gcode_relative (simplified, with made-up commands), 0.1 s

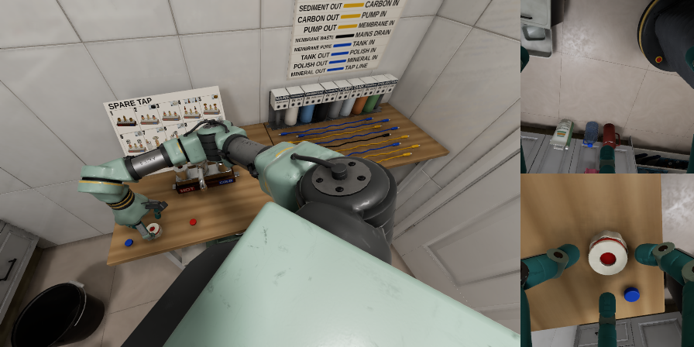R 515 -99 57, 0 0 -100, -9 100 0, 58, tips 0 -37 146, 32 18 147, -32 19 147. L 344 386 337, 0 0 -100, 0 -100 0, 142, tips 0 82 147, 71 -41 147, -71 -41 147. Base. Head -57 50. Camera 67 -63 652, 34 -54 -77, -84 -54 0

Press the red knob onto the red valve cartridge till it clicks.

T1 G91 G1 X-0.4 Y0.8 Z-7.0 A0.0 B0.0 C0.0 S57.8
